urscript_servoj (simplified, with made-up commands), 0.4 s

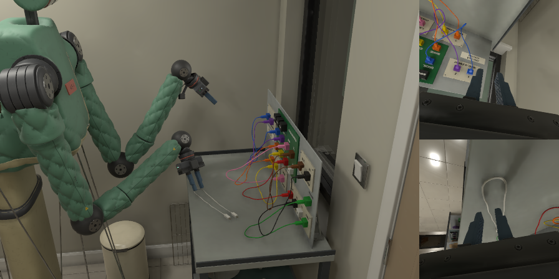R joints 6 -6 -40 103 -36 -113 86, 585 48 44, 28 -47 -84, 86 50 0, 23. L joints 15 -5 7 133 -10 -105 -2, 682 303 336, 65 14 -74, -21 98 0, 24. Torso joints 914. Base. Camera 501 -1434 983, 8 90 -44, 99 -10 -2
right: servoj([0.1085, -0.0996, -0.7003, 1.7976, -0.6352, -1.9709, 1.5040])
right: rq_move(202)
left: servoj([0.2658, -0.0873, 0.1146, 2.3281, -0.1744, -1.8356, -0.0281])
left: rq_move(200)
set_torso([0.914])
set_base([0.000, 0.000, 0.0000])

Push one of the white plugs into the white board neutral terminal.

right: servoj([0.1222, -0.1027, -0.5465, 1.8074, -0.6418, -1.8922, 1.3461])
set_base([0.000, 0.000, 0.0004])
